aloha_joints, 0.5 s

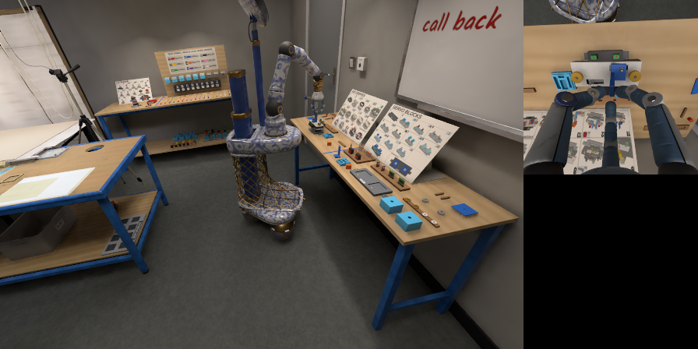R joints -55 16 -9 115 3 49 -36, 331 292 871, 0 0 -100, 17 98 0, 18, tips 0 -17 146, 15 9 147, -15 9 147. Torso joints 430. Base. Camera 321 -1417 1392, -23 82 -53, 97 21 -9
[-0.967, 0.279, -0.165, 2.001, 0.059, 0.862, -0.626, 0.13, 0.000, -0.017, 0.146, 0.015, 0.009, 0.147, -0.015, 0.009, 0.147, 0.430, 0.000, 0.000, 0.000]

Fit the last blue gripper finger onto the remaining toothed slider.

[-0.745, 0.165, -0.234, 2.131, 0.059, 0.842, -1.007, 0.20, 0.000, -0.022, 0.146, 0.020, 0.011, 0.147, -0.020, 0.012, 0.147, 0.430, 0.000, 0.000, 0.000]
